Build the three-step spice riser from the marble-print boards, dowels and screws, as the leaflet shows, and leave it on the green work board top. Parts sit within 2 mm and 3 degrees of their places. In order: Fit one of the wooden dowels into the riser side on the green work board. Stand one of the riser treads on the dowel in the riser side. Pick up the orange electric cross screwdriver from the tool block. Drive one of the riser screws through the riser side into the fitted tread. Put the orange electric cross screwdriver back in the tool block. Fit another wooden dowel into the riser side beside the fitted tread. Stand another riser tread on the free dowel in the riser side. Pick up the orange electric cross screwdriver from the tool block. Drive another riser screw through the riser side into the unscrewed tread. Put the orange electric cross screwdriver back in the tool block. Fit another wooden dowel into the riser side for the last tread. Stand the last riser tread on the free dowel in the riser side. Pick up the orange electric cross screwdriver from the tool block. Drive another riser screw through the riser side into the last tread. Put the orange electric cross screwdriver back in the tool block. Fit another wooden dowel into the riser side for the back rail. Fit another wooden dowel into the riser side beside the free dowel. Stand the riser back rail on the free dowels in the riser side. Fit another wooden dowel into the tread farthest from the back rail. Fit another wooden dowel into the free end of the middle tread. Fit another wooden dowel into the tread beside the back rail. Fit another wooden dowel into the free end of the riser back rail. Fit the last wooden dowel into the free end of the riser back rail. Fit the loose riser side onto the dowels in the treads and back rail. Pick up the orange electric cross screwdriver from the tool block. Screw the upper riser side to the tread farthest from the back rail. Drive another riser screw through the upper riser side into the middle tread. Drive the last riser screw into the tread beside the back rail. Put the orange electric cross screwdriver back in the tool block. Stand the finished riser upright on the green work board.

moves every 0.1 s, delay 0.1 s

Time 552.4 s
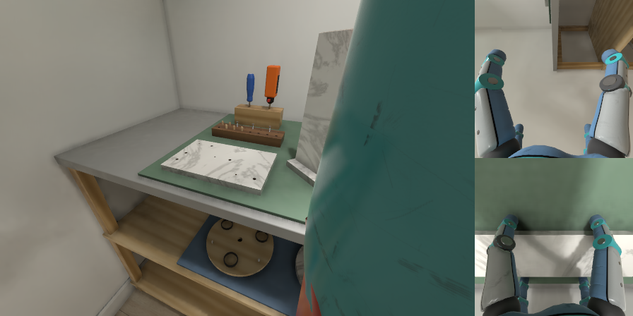C530 R609564404500600500461500592126t500426623i573500623m500573623r427500623e590469347 L418572256477498597569570518126t500586615i586500615m500414615r414500615e451547140 E441530

Rt500501500
hold
hold
hold
hold
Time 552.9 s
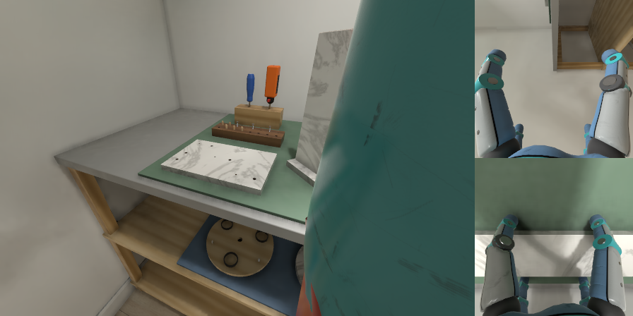C530 R609564404500600500461500592126t500426623i574500623m500573623r427500623e590469347 L418572256477498597569570518126t500586615i586500615m500414615r414500615e451547140 E441530

hold
R500498499t500501501i499500500
R500497499t500506501i495500500m500495500r505500500
R500497500i494500500m500494500
Ri495500500r505500500
